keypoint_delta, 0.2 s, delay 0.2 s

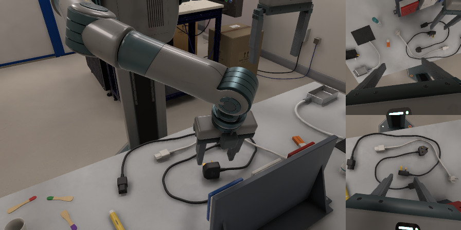R 96 479 490, -4 95 31, 99 0 15, 74. L 277 279 685, 0 100 0, -95 0 -32, 128. Camera 584, -2 57 82, 100 3 0

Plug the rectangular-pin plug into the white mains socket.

R501512501501500501501501498 L500500500499500500499500500
